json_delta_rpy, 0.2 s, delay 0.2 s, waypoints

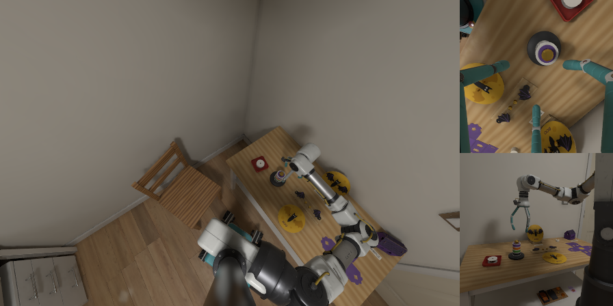R 515 -73 196, 1 0 -100, 97 -24 1, 99, tips 0 -56 200, 48 28 199, -48 28 200. Base. Camera 30 29 1213, 36 24 -90, 54 -84 0

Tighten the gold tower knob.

{"arm": {"position": {"x": -26.9, "y": -56.1, "z": 8.9}, "rotation": {"roll": 0.1, "pitch": 0.4, "yaw": 0.0}, "thumb": {"thumb_x": 0.0, "thumb_y": 0.3, "thumb_z": -0.5}, "index": {"index_x": -0.3, "index_y": 0.6, "index_z": -0.1}, "middle": {"middle_x": -0.6, "middle_y": 0.3, "middle_z": 0.0}}, "base": {"forward": 0.0, "left": 0.2, "turn_left": 0.0}}
